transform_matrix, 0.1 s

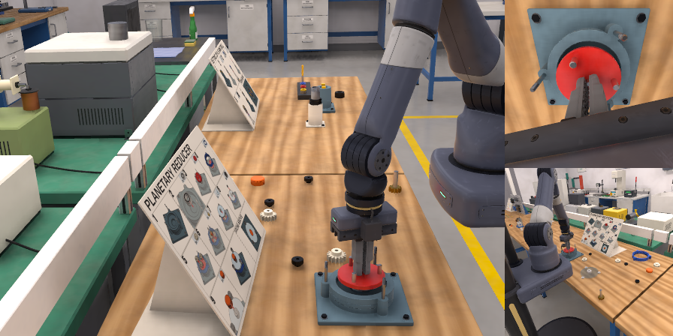R 369 269 72, 0 1 -100, -97 -26 0, 5. Base. Camera 526 1256 655, 4 -93 -36, -100 -3 -3
matrix: 0.262 -0.965 0.000 0.369 -0.965 -0.262 0.005 0.269 -0.005 -0.001 -1.000 0.072; gripper: 0.005
base: 0.000 0.000 0.000

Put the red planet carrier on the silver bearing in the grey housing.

matrix: 0.262 -0.965 0.000 0.369 -0.965 -0.262 0.005 0.269 -0.005 -0.001 -1.000 0.068; gripper: 0.000
